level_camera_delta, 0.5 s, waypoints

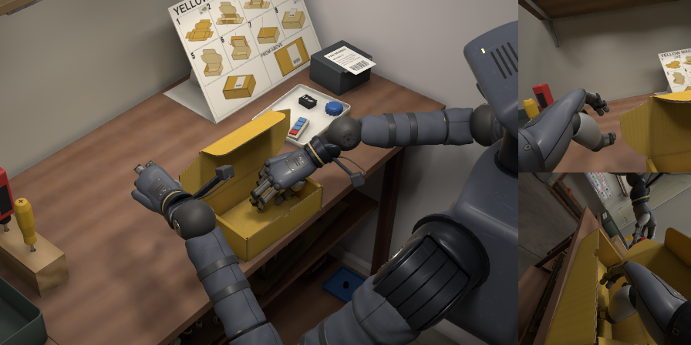R 31 1201 1325, -42 90 9, -77 -30 -56, 39, tips 14 20 124, 24 74 125, 6 74 125, -10 40 66, -21 39 60. L -181 1073 1233, -4 73 68, 75 47 -46, 40, tips 15 -20 124, 23 -74 125, 6 -75 125, -10 -40 66, -21 -39 59. Base. Camera 1227, 0 64 76, 100 -1 0

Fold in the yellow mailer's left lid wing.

R501517500498500499512t509488501i500500500m500500500r500500500l499500500 L490503507493487495501t500500500i500500500m500501500r500500500l500500500 B500500500
